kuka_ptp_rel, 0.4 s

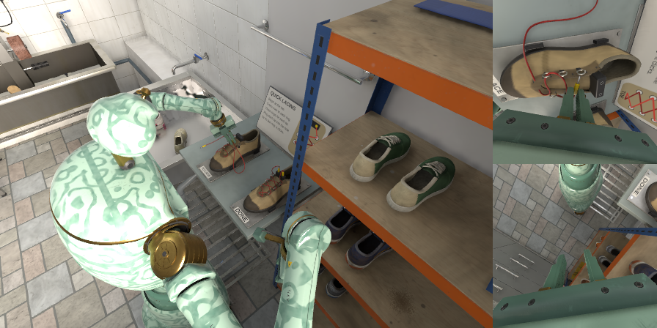R joints 124 96 -91 132 -126 151 -154, 236 -422 288, -12 12 -99, 71 71 0, 34. L joints 72 56 -76 103 96 -74 -45, 511 210 118, 30 -27 -92, 87 -31 38, 7. Torso joints 337. Base. Camera 29 -574 974, 39 54 -74, 80 -60 -2

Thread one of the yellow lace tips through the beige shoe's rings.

L: PTP_REL {A1 0.09, A2 -0.50, A3 -0.51, A4 0.23, A5 -2.73, A6 -0.12, A7 4.68}
L: GRIP(0.0)
